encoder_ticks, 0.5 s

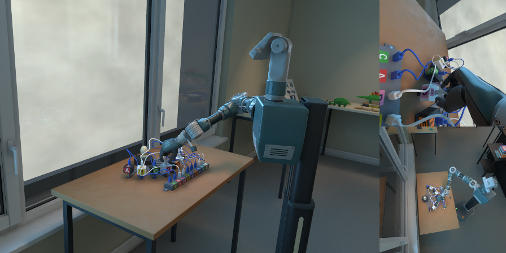R joints 57 80 -86 118 21 -45 41, 496 -340 92, 22 -37 -90, 92 37 7, 13, tips 16 27 124, 15 67 125, 7 43 74, -10 40 66, -21 39 59. Torso joints 733. Base. Camera 280 1247 714, 7 -96 -26, -99 -9 7
2699,2959,1074,3391,2284,1541,2516,13,16,27,124,15,67,125,7,43,74,-10,40,66,-21,39,59,733,0,0,2048

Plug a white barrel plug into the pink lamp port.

2761,2977,1086,3336,2589,1596,2326,12,15,27,124,15,66,125,7,43,74,-10,40,66,-21,39,59,733,0,0,2048
